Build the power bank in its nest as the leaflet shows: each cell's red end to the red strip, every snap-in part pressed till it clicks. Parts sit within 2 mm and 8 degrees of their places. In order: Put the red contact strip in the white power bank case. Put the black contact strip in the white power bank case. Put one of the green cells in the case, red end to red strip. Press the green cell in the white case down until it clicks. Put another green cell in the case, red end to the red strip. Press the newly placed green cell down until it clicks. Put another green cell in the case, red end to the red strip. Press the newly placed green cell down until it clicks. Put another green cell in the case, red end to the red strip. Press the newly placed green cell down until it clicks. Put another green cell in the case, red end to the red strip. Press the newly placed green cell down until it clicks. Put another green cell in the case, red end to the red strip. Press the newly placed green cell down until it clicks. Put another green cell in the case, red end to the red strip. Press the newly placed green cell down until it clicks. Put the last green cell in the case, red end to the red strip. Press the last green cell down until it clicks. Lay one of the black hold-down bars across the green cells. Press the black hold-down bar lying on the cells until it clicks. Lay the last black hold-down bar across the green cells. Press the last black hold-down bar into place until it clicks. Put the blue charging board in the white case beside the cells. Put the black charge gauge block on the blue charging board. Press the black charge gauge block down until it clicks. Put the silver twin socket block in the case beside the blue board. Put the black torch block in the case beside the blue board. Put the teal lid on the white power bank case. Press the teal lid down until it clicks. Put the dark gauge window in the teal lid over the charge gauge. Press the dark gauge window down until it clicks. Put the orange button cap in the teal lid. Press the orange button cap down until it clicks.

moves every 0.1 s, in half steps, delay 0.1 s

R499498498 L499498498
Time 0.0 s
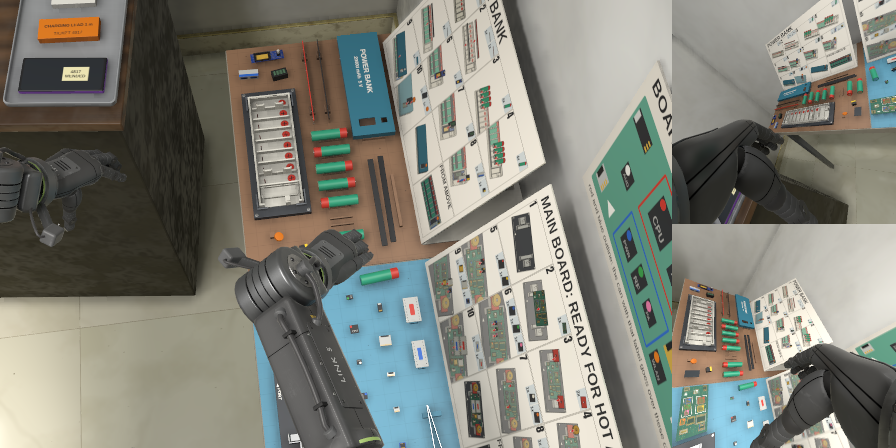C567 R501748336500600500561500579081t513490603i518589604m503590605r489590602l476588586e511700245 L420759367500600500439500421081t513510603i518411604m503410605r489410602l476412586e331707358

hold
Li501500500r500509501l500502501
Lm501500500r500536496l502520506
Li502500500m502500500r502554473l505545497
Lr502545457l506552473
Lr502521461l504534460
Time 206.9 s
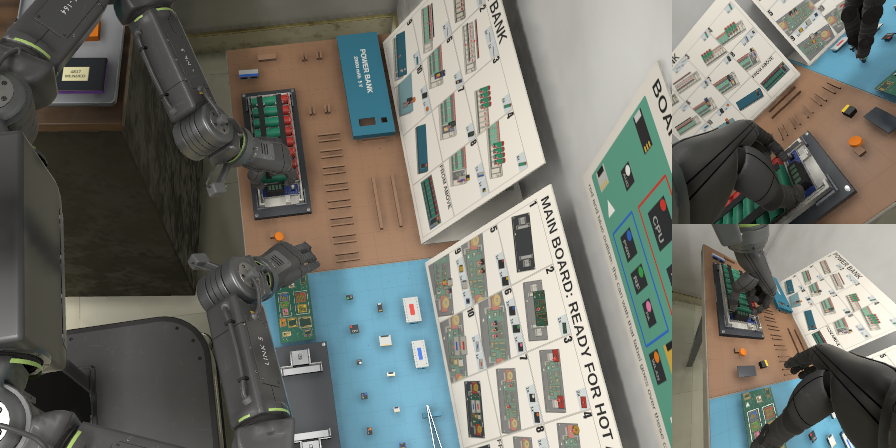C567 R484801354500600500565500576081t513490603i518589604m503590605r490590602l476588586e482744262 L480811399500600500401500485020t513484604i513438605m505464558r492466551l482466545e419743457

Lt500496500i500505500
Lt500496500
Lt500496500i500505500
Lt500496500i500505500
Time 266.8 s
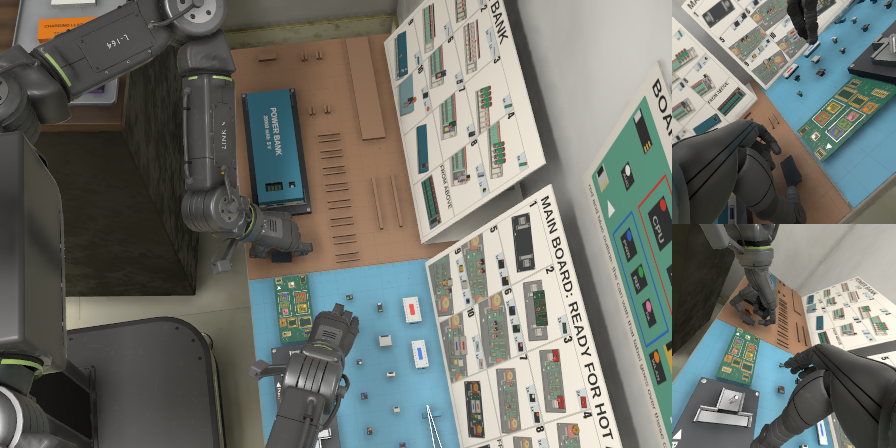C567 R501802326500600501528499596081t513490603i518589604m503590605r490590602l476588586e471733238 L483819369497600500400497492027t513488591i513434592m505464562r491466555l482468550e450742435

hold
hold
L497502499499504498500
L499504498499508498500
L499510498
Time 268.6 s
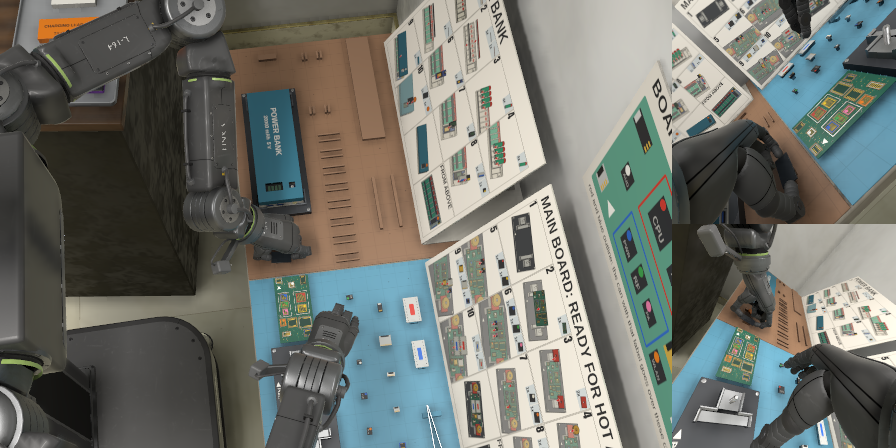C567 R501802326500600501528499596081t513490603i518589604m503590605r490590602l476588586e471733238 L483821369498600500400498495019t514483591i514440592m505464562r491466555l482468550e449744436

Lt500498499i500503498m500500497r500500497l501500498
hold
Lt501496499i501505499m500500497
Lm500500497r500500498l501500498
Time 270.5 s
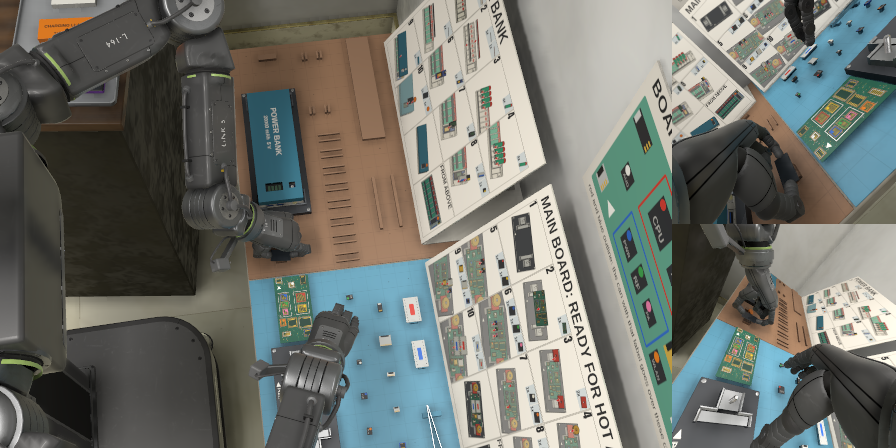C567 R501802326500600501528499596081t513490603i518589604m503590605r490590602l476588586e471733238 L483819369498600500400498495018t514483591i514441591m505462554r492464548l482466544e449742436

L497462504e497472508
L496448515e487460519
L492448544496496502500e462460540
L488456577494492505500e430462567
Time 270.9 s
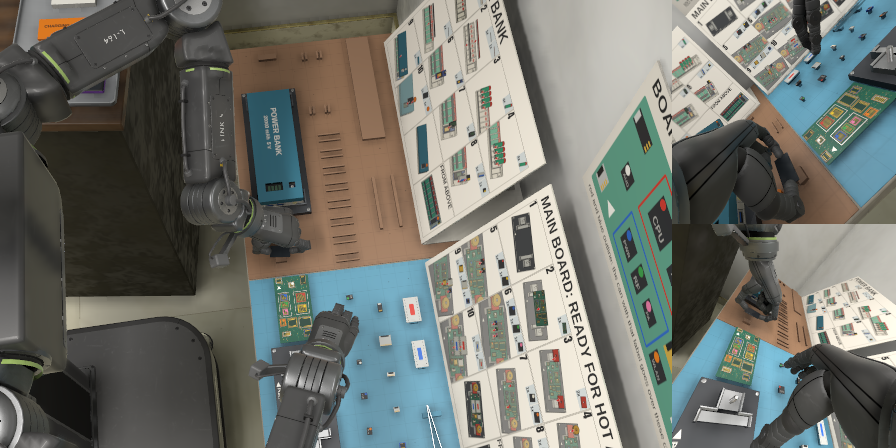C567 R501802326500600501528499596081t513490603i518589604m503590605r490590602l476588586e471733238 L483814370498600500400498495018t514483591i514441591m505462554r492464548l482466544e449739438

L484472614490488507500e396472583
L482486633488486508500e376478588
L482496628490488507500e379486576
L485502607492490506500e398494555
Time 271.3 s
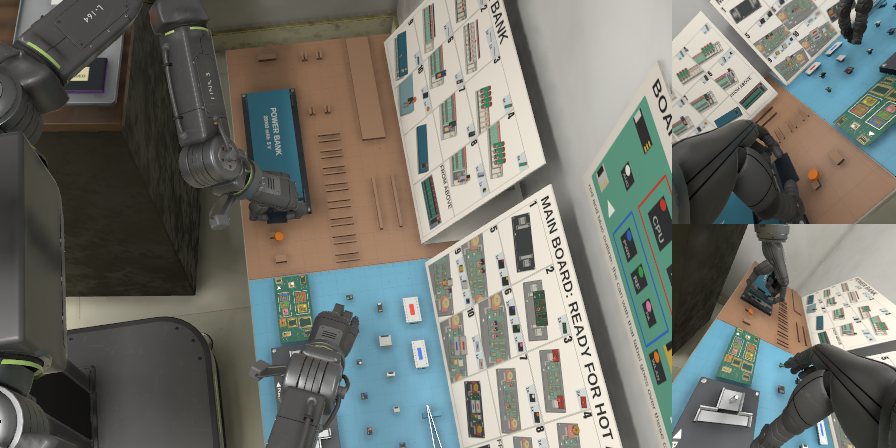C567 R501802326500600501528499596081t513490603i518589604m503590605r490590602l476588586e471733238 L481809385495600495401495490018t514483591i514441591m505462554r492464548l482466544e435734450

L489516570495492504500e437502530
L494526538
L496524515
hold
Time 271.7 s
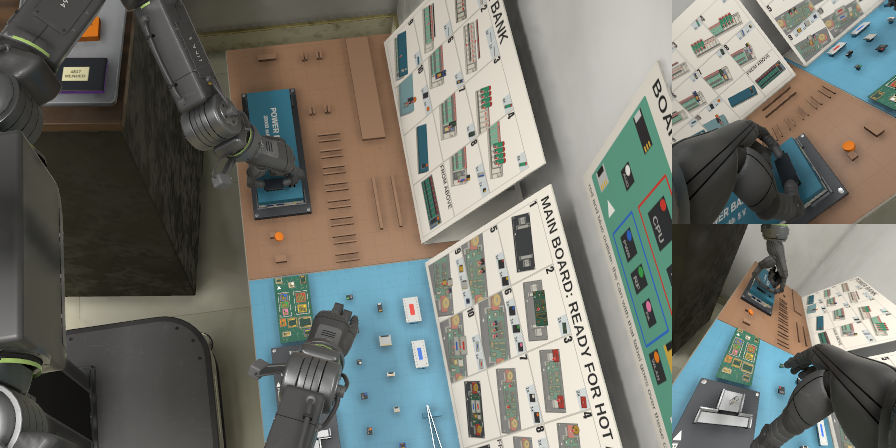C567 R501802326500600501528499596081t513490603i518589604m503590605r490590602l476588586e471733238 L480811398493599491401491486018t514483591i514441591m505462554r492464548l482466544e422733457

hold
L497502499
hold
hold
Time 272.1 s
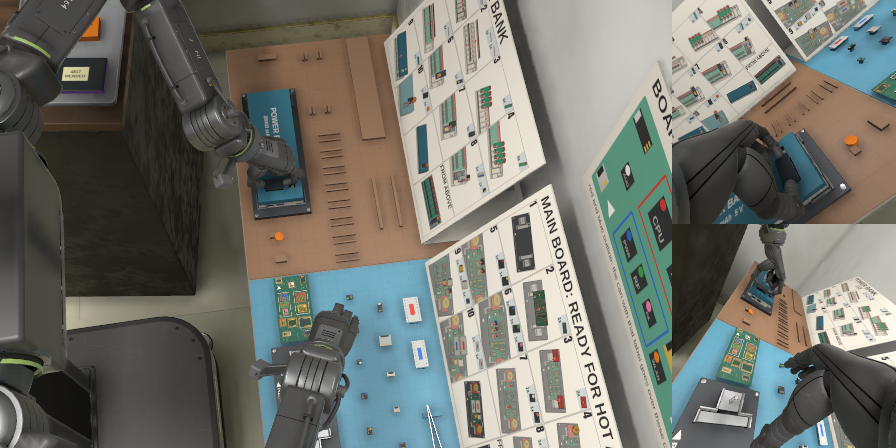C567 R501802326500600501528499596081t513490603i518589604m503590605r490590602l476588586e471733238 L480813399493599491402491485018t514483591i514441591m505462554r492464548l482466544e421734457

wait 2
L496498497495500498500
L496498497489502496500
L496498497489502496500
L497500499491502495500
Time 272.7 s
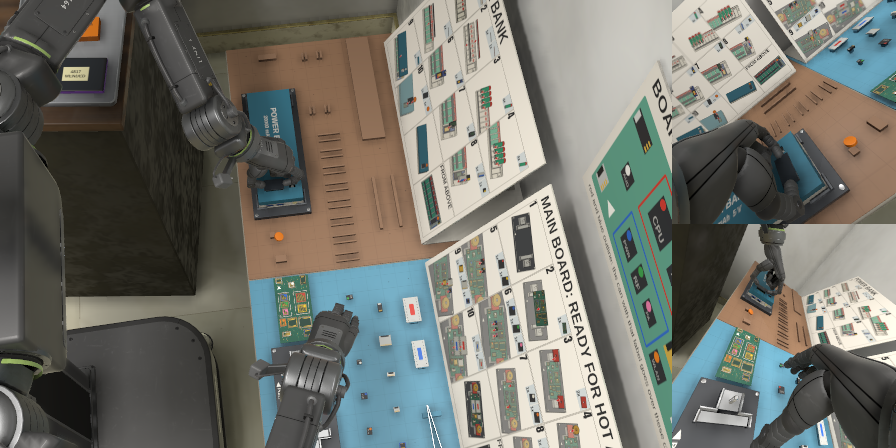C567 R501802326500600501528499596081t513490603i518589604m503590605r490590602l476588586e471733238 L480813399493599489401492485018t514483591i514441591m505462554r492464548l482466544e421735457

L498504501495500498500
L497508499
hold
hold
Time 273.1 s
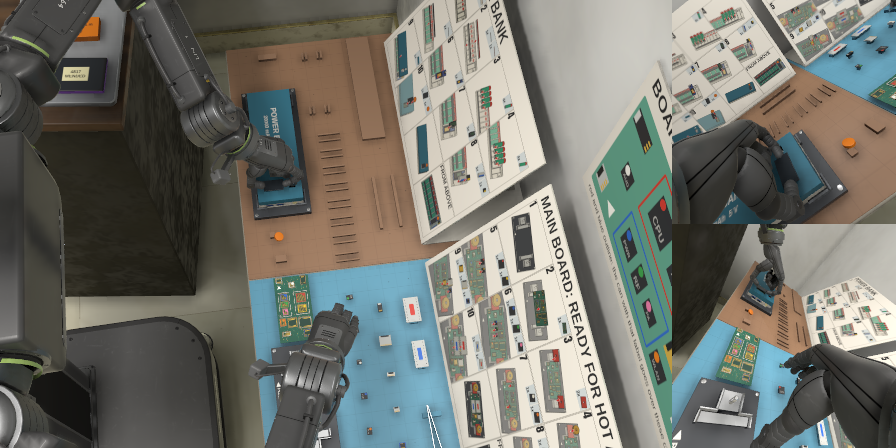C567 R501802326500600501528499596081t513490603i518589604m503590605r490590602l476588586e471733238 L480813399494599485401492486018t514483591i514441591m505462554r492464548l482466544e419735458

hold
L497500499
hold
hold
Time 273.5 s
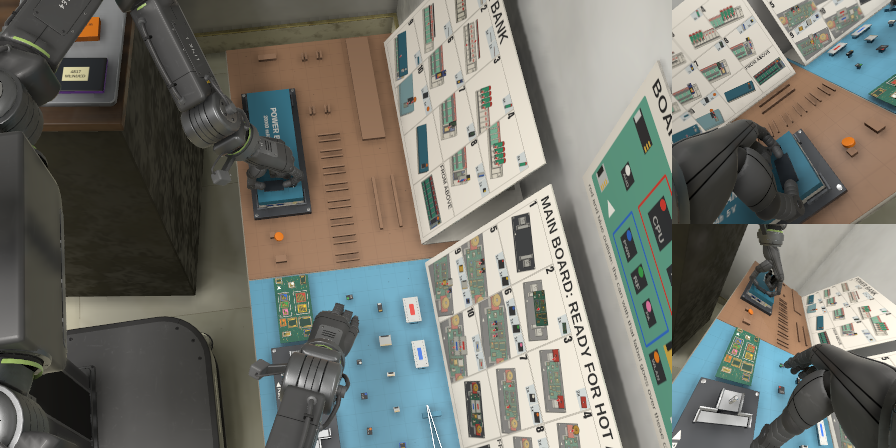C567 R501802326500600501528499596081t513490603i518589604m503590605r490590602l476588586e471733238 L480814399494599485401492486018t514482591i514441591m505462554r492464548l482466544e419736458

L497500499500498500500t499497498
L496500497500494500500
hold
L497502499
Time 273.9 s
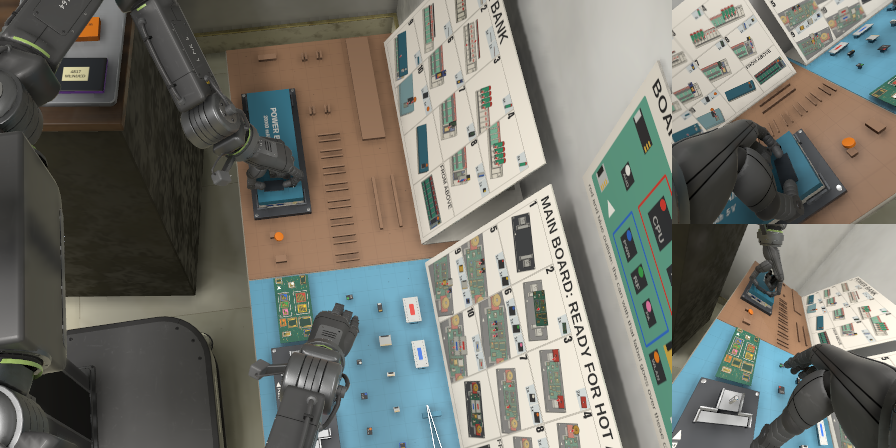C567 R501802326500600501528499596081t513490603i518589604m503590605r490590602l476588586e471733238 L480814399495599485401492485018t513482591i514441591m505462554r492464548l482466544e419736458

hold
Lt500498499i500504500
Lt500499499i500501500
Lt500501500i500499500
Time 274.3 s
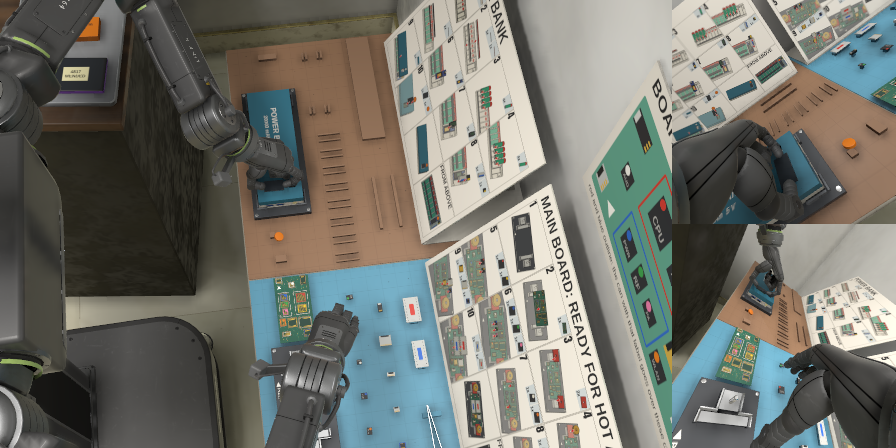C567 R501802326500600501528499596081t513490603i518589604m503590605r490590602l476588586e471733238 L480814399495599485402492484018t513482591i514441591m505462554r492464548l482466544e419736458

Lt500502500
Lt500503500i500498500
Lt500503500i500497501
Lt499503500i499495501
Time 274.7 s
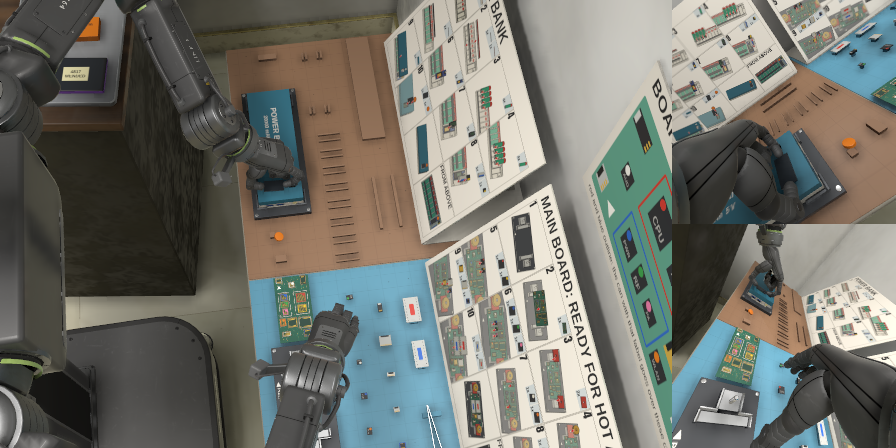C567 R501802326500600501528499596081t513490603i518589604m503590605r490590602l476588586e471733238 L479814399495599485402492484021t513484591i515440590m505462554r492464548l482466544e419736458

Li499495501
Li499494501
Lt500501500
Li499495501
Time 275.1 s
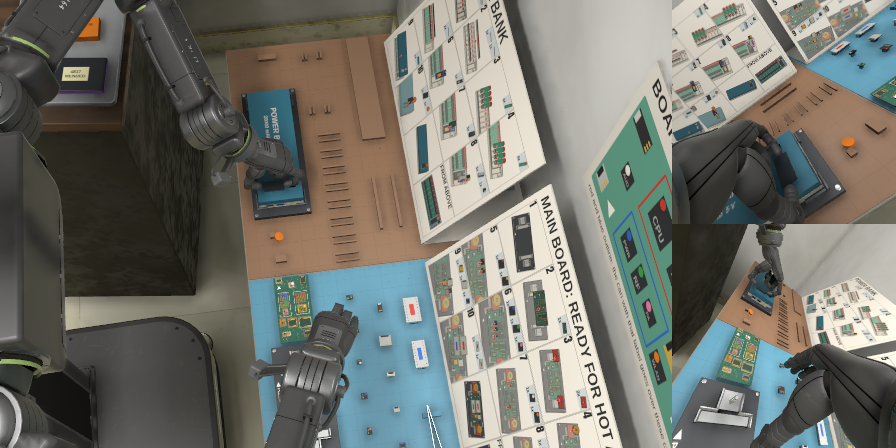C567 R501802326500600501528499596081t513490603i518589604m503590605r490590602l476588586e472733238 L479814399495599485402492484025t512487591i514436590m505462554r492464548l482466544e419736458

Li499495502
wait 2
L500494500
L500488500502500499500
L500488500507500497500
L499490498515500495500i500499500
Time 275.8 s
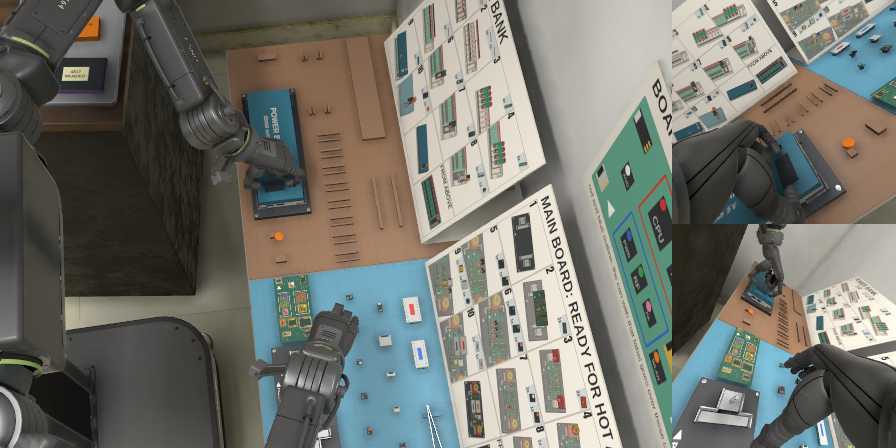C567 R501802326500600501528499596081t513490603i518589604m503590605r490590602l476588586e472733238 L479813399495599485402493484027t512487591i513433592m505462554r492464548l482466544e419736458

L498494496523500491500i500502499m500501504r500500501l500500501
L500496496525500492500t501499500i500503499m500501506r500503503l501502503
L500498496519500493500m500501506r500502505l500501505
Lm500500504r500500504l500500503
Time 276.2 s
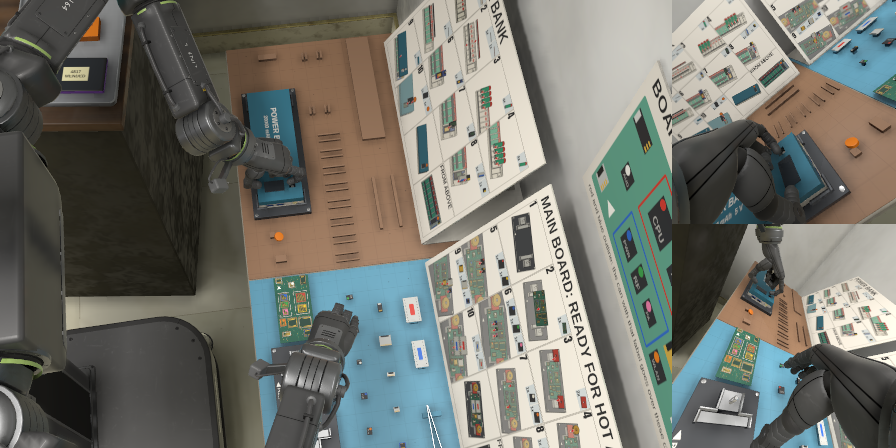C567 R501802326500600501528499596081t513490603i518589604m503590605r490590602l476588586e471733238 L480812399498600495401498483026t512487591i513433592m505463557r492465549l482466545e422736457

Lm500500503r500500503l500500503
Lr500500503
Lr500500502
Lt500499500i500503500l500500501
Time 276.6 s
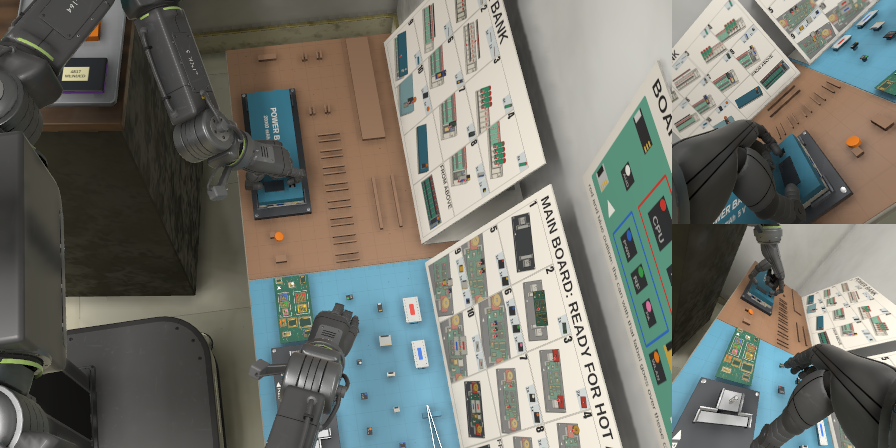C567 R501802326500600501528499596081t513490603i518589604m503590605r490590602l476588586e471733238 L480812399500600500401500483024t513486591i513435591m505464562r492466555l482467549e424736456

Lt501496500i501505500r500500501
hold
Li501505500
Lt500498500i500505500
Li500505500
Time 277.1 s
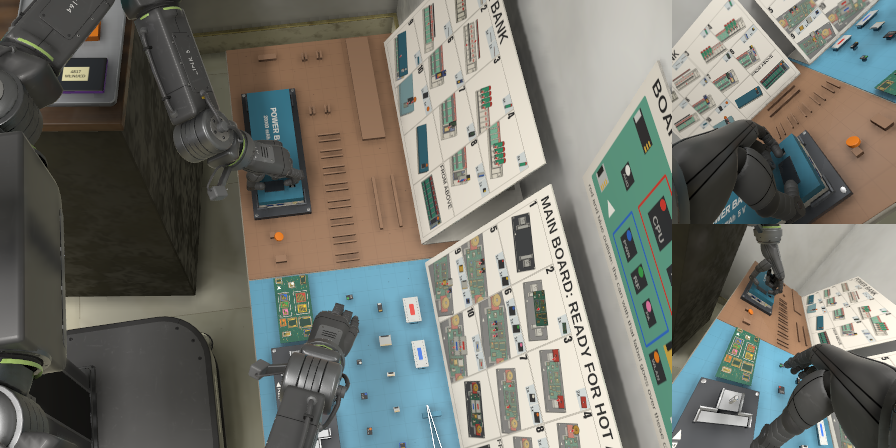C567 R501802326500600501528499596081t513490603i518589604m503590605r490590602l476588586e471733238 L480812399500600500401500483018t514483591i514440591m505464562r492466556l482467550e424736456

Lt500497500i500505500
Lt500497500i500505500
Lt501496500i501505500
Lt501496500i501505500
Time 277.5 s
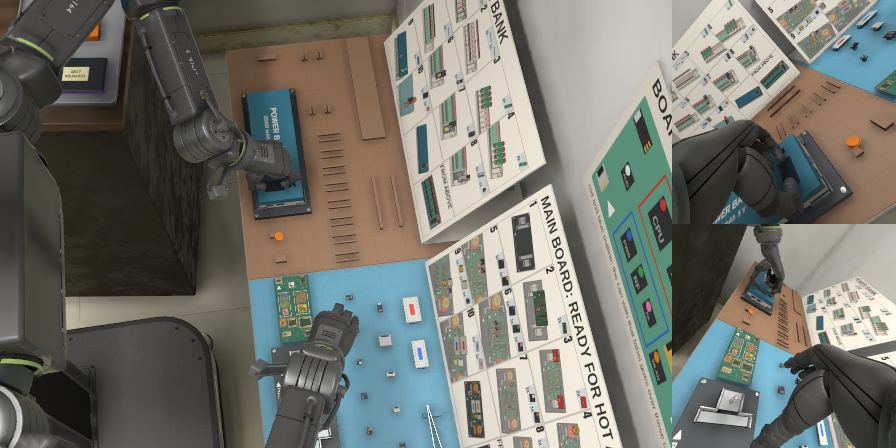C567 R501802326500600501528499596081t513490603i518589604m503590605r490590602l476588586e471733238 L480812399500600500401500483013t514480591i515446592m505464562r492466556l482467550e424736456

Lt501496500i501505500
Lt500496500i500505500
Lt500497500i500505500
Lt500497500i501505500
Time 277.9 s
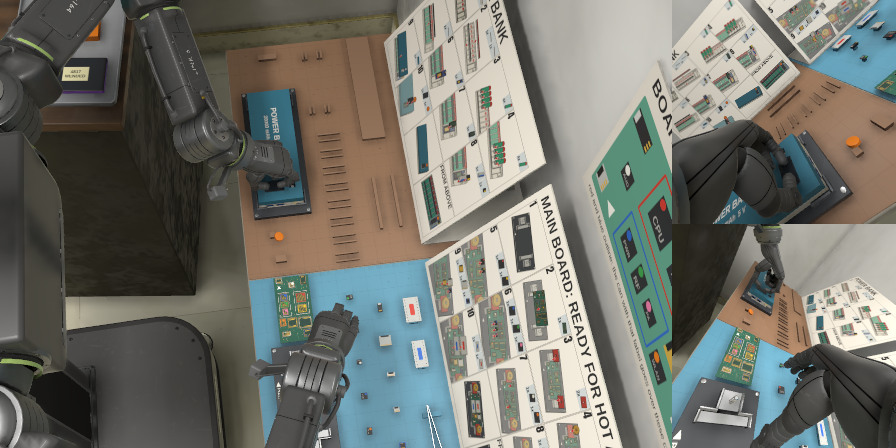C567 R501802326500600501528499596081t513490603i518589604m503590605r490590602l476588586e471733238 L480812399500600500401500483005t515475591i516452592m505464562r492466556l482467550e424736456

Lt500497500i501505500
Lt500496500
Lt500495499
Lt500495499
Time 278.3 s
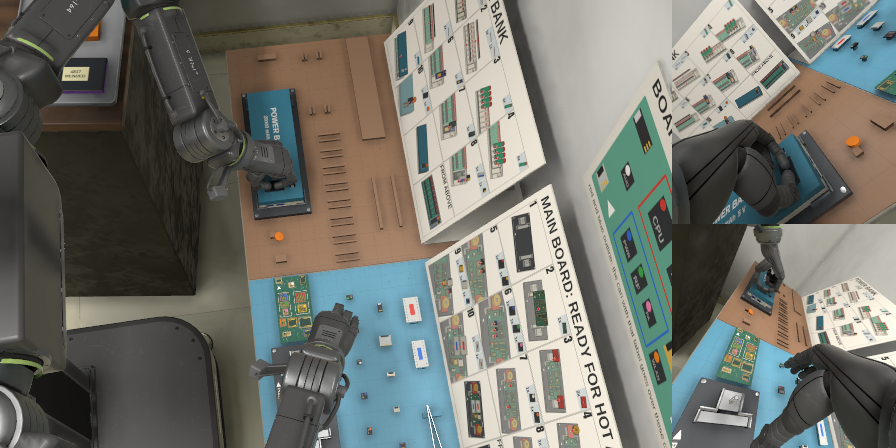C567 R501802326500600501528499596081t513490603i518589604m503590605r490590602l476588586e471733238 L480812399500600500401500483000t515472591i516457592m505464562r492466556l482467550e424736456

Lt500495500
L497504499t500496500
L497512499t500495500e511498495
L498516501t500498498i500503498r500500499e509502496
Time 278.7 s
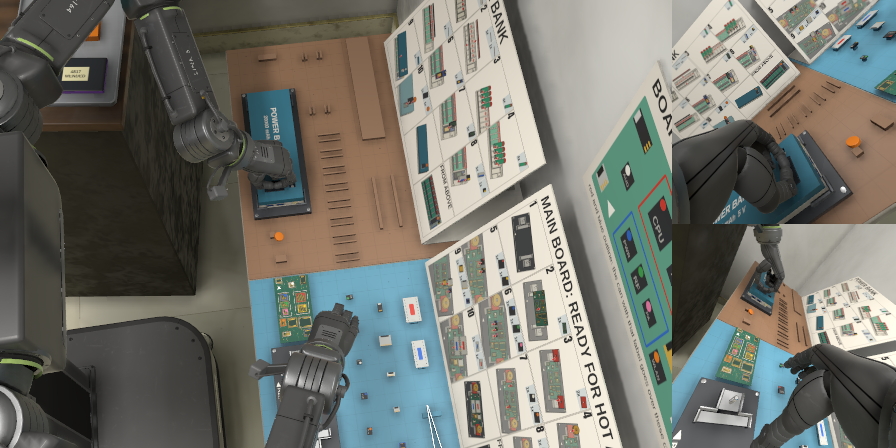C567 R501802326500600501528499596081t513490603i518589604m503590605r490590602l476588586e471733238 L480812399500600500401500483000t515467591i516457592m505464562r492466556l482467550e424737456

L498518501t500498498m500500498r500500498l501500498
L498522501t501496497i501506497m500500497r500500497
L496524502t501493497i501507496
Lm500500497r500500498l500500498
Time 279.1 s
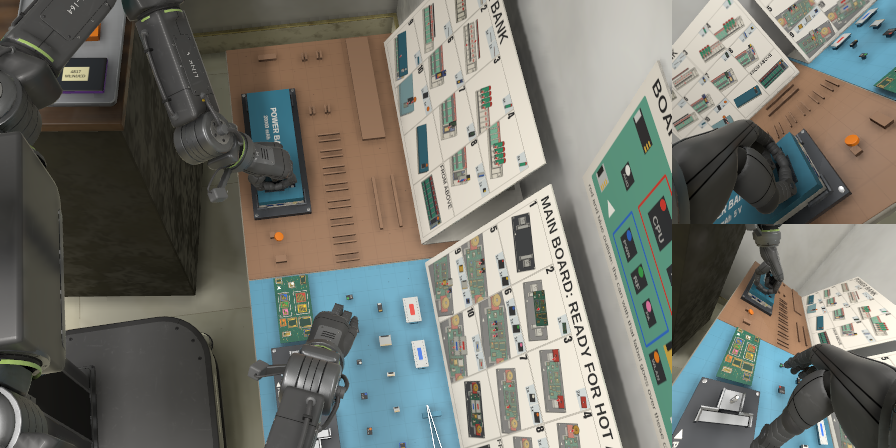C567 R501802326500600501528499596081t513490603i518589604m503590605r490590602l476588586e472733238 L480814399501600500401501483000t514467590i516458591m505464561r492466554l482467549e425737455

Lm500500497r500500498
L498520501i499505499r500500498l500500498
Lt501494499m500500497r500500498l501499498
hold
Lm500500498r500500498l500500498
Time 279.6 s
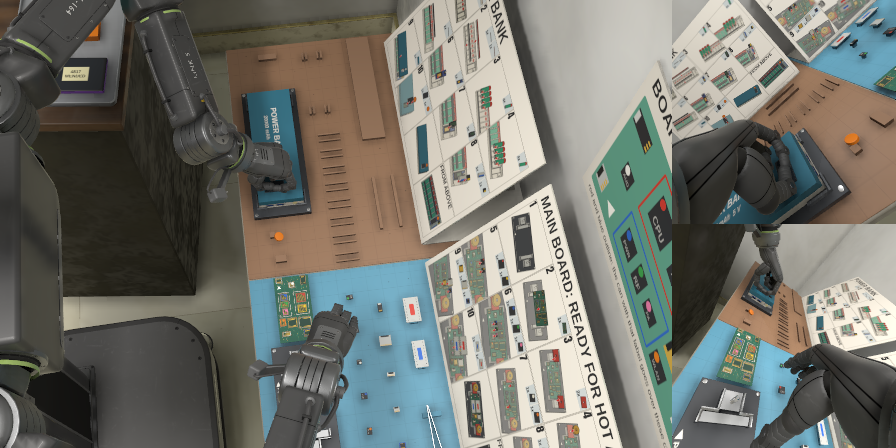C567 R501802326500600501528499596081t513490603i518589604m503590605r490590602l476588586e472733238 L480814399501600500401501483000t515466588i518459589m505464556r492467551l483466546e425737455

L497516499m500500498r500500498l500500498
L497498499501502502500
L497480499501504502500
L498470492501518502500m500499499r499499499l500499499
L499466485500534500500e475488512
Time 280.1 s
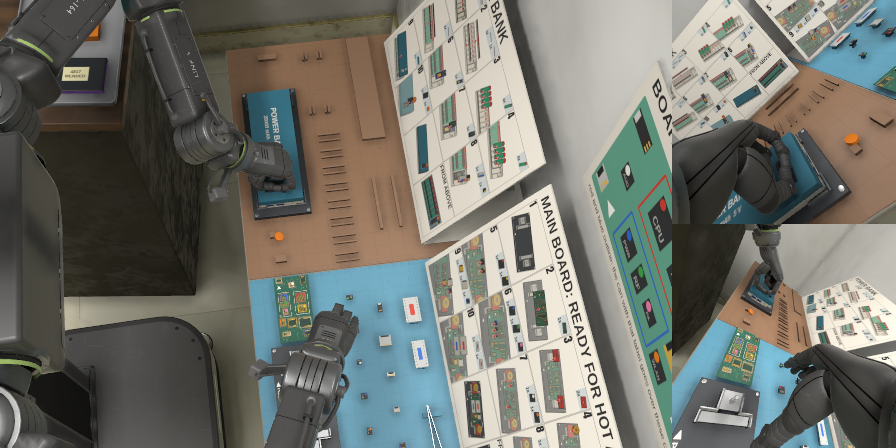C567 R501802326500600501528499596081t513490603i518589604m503590605r490590602l476588586e472733238 L480814399500600500401500484000t515466590i519459590m505464554r492467549l482466544e424737456

L500474476500558500500t500499498i498501498m500500501r500500501l500500501
L501486469500576500500t500507500i497491500m500500505r500500503l501501505
L505494464500590500500t500513501i497484501r500500507l500501504e487490506
L509498463500598500500t500513502i498484501m500501507e503488501
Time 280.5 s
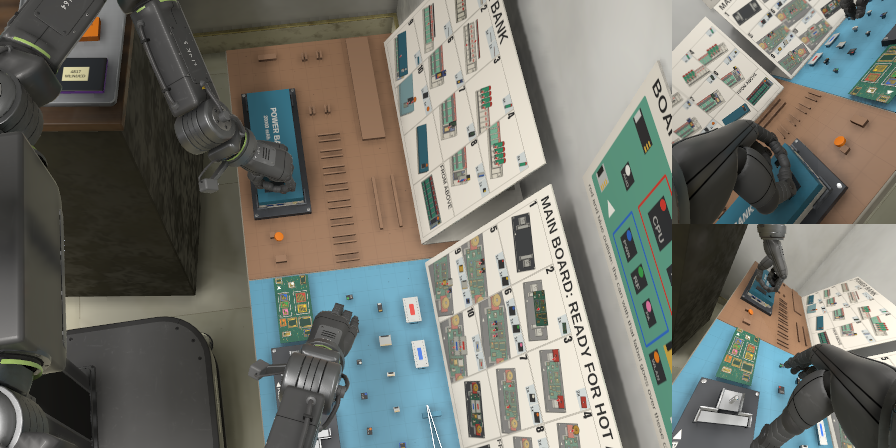C567 R501802326500600501528499596081t513490603i518589604m503590605r490590602l476588586e471733238 L480810396499600500400499510000t514467590i517457590m505463555r492466549l482466545e421735457

L508498461499600498500i498490501m500500505l500500501e512492497
Re503502501 L507496459497600499500t500503500m500500504r500500502l500500501e524490491
L509496458496600497500t500501499i499499500l500500501e535496485
L510496460496600497500l500500501e546502480
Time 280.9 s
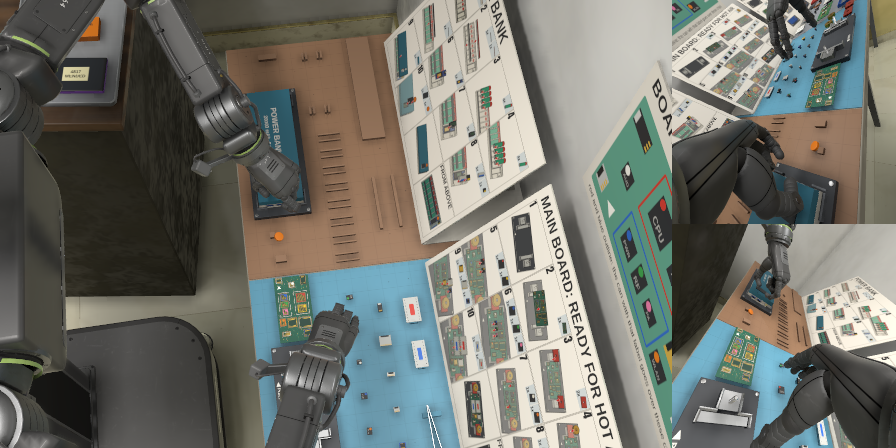C567 R501802326500600501528499596081t513490603i518589604m503590605r490590602l476588586e472733238 L481810390498600501420498560015t514480591i514442592m505463562r492466555l482467548e422733457

L511496459496600497500l500500501e551512476
L511498457496600497500l500500501e557520471
L508504456496598500500
L506512457496592500500
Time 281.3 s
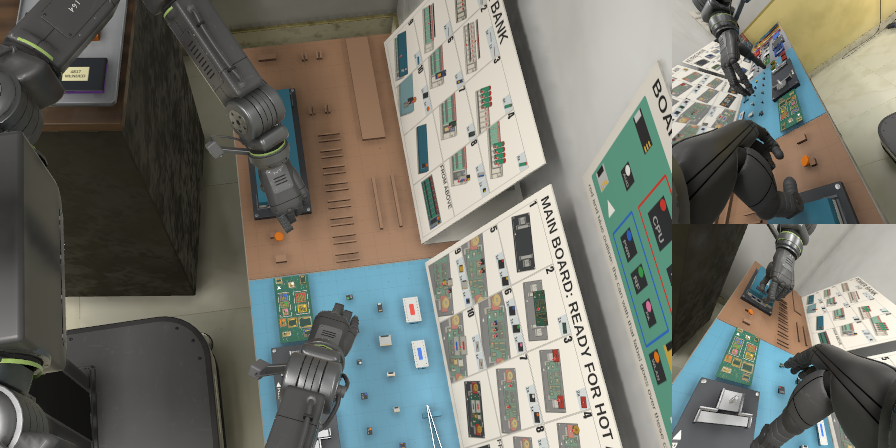C567 R501802326500600501528499596081t513490603i518589604m503590605r490590602l476588586e471733238 L483810384499600502462498593015t514480590i514441592m505463562r492466556l482467549e429734453

L503524465496574500500l501500501
L501532475497554499500
L499528485497532499500
hold
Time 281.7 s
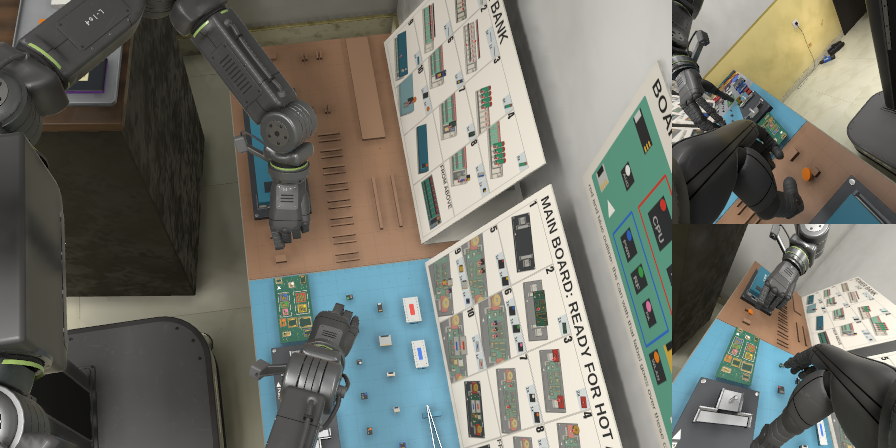C567 R501802326500600501528499596081t513490603i518589604m503590605r490590602l476588586e471733237 L484813378500600500505500600015t514480590i514441592m505463562r492466556l482467550e438740447

hold
hold
L498500501
hold
L498500501502502499500t500498500i500502500
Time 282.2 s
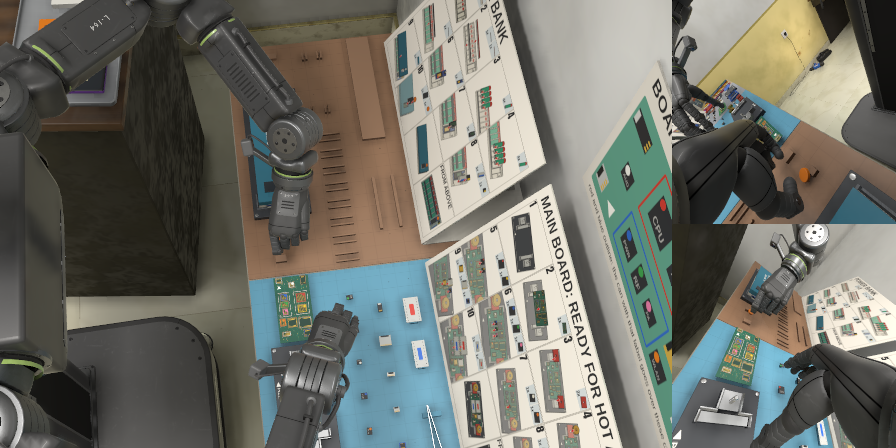C567 R501802326500600501528499596081t513490603i518589604m503590605r490590602l476588586e471733237 L484815377500600499512501599015t514480590i514441592m505463562r492466556l482467550e439742446

L495500503502510499500i500503499m500500499r500500499
L493498503502522499500i500501500m500501500r500500499
L489498505500536500500t500498499i500502499m500500499
L487498506500544500500t500499500i500500501m500500501r500500501e517500485
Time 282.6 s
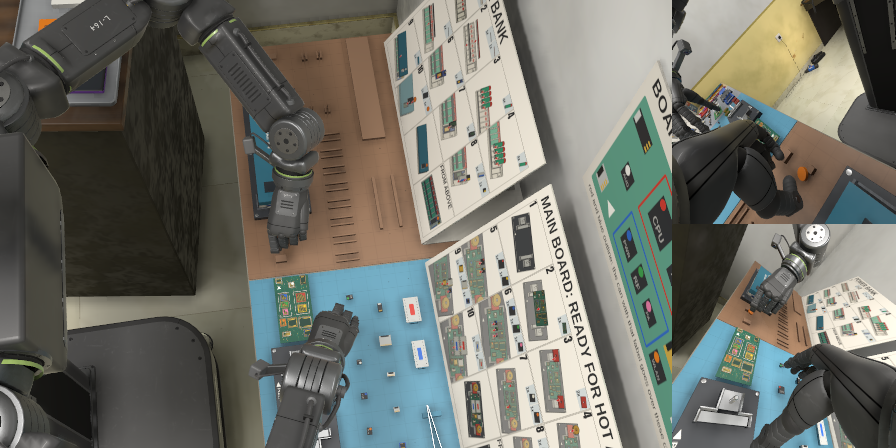C567 R501802326500600501528499596081t513490603i518589604m503590605r490590602l476588586e471733237 L483815378500600500519500598012t514478590i514443591m505464562r492466555l482467550e440742445

L489500505500536500500
L491502504501524502500i500499500
L495512503t500501500
L496526502
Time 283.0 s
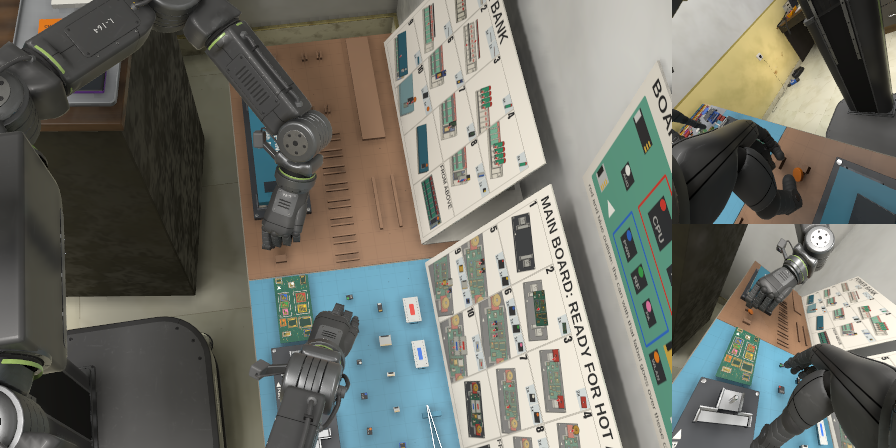C567 R501802326500600501528499596081t513490603i518589604m503590605r490590602l476588586e471733238 L482816379500600500537500593011t514477590i514443592m505464563r492466556l482467550e442742444

L498536501
L498540501
L497532499
L497522499
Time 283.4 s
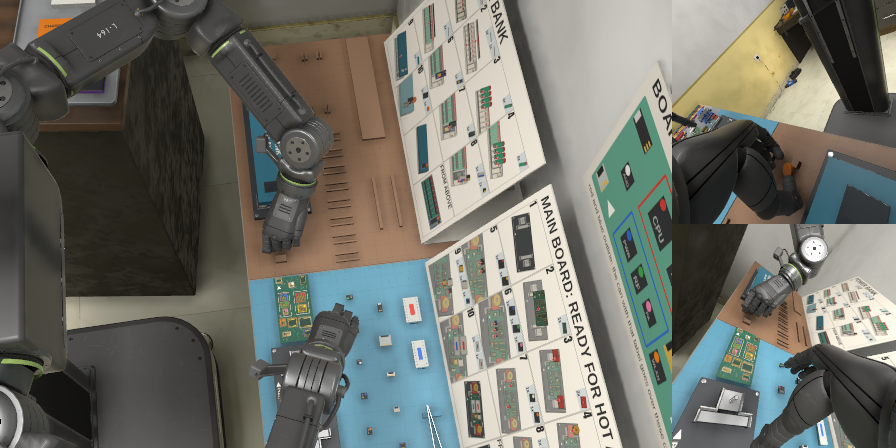C567 R501802326500600501528499596081t513490603i518589604m503590605r490590602l476588586e471733238 L482821379499600500538500593012t514478590i514443591m505463563r492466556l482467550e443745442

Lr500500499
Lt500498500i500502500
Lt500495501i500504501
Lt500496500
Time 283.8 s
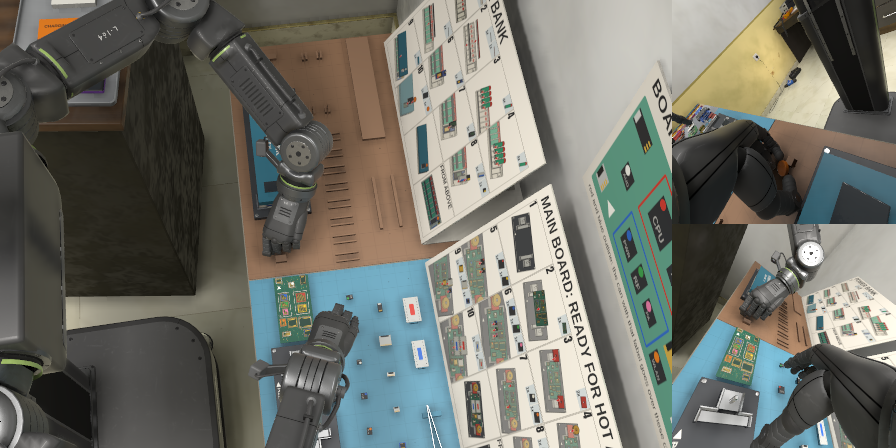C567 R501802326500600501528499596081t513490603i518589604m503590605r490590602l476588586e471733238 L482823379499600500538500593010t514476590i514444591m505463563r492466555l482467550e443747442

Lt500497500i500504501
Lt500498500i500505500
hold
Lt500498500i500503500
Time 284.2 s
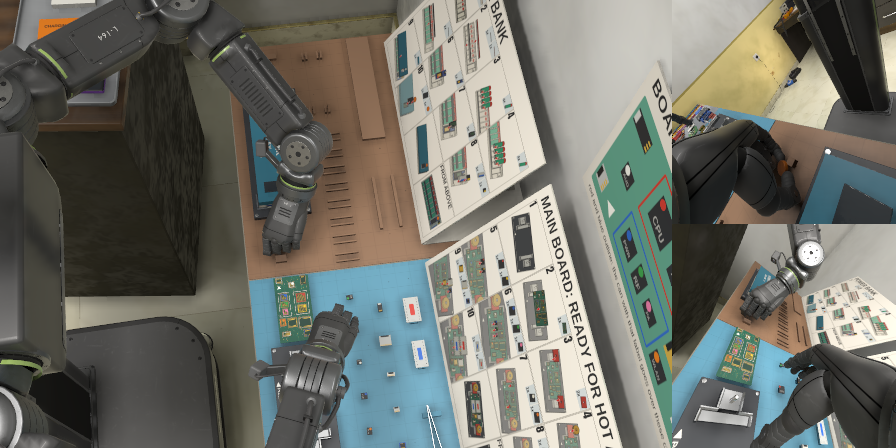C567 R501802326500600501528499596081t513490603i518589604m503590605r490590602l476588586e471733238 L482823379499600500538500593006t514473591i515447591m505463563r492466555l482467550e443747442

Lt500501499i500501499m500500499
Lt500500499i500503499m500500497r500500498l500500498
hold
Lt501498499m500500497r500500497l500500498
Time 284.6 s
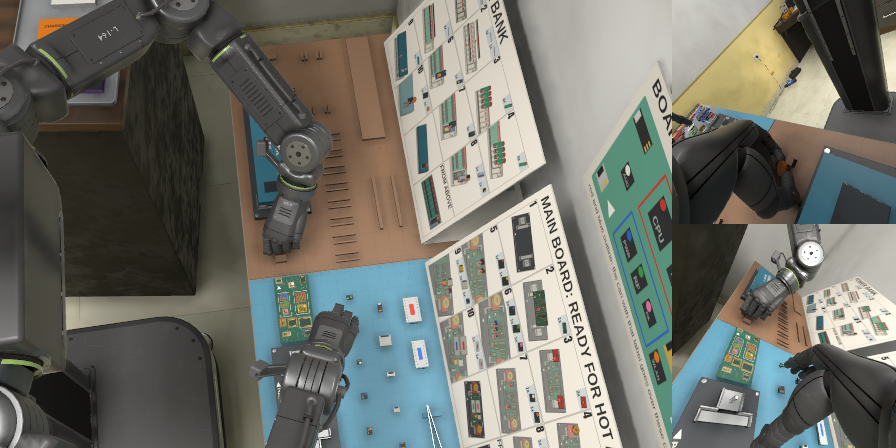C567 R501802326500600501528499596081t513490603i518589604m503590605r490590602l476588586e471733238 L482823379499600500538500593005t514474590i515448591m505463560r492466554l482467549e443747442

Lm500500497l500500498
Lt501497499r500500498
Lm500500497r500500498l500500498
Li500503500
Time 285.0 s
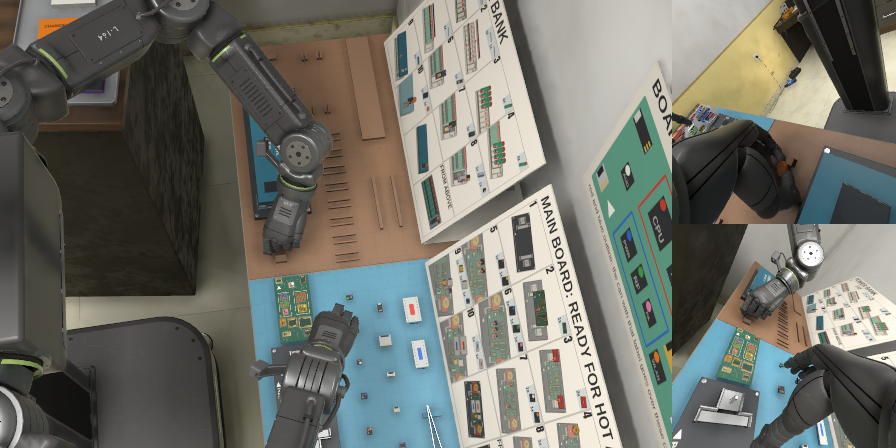C567 R501802326500600501528499596081t513490603i518589604m503590605r490590602l476588586e471733238 L482823379499600500538500593005t515473590i515448591m505463558r492466552l482467547e443747442

Lr500499498l500499498
L498500501
L498500501
hold
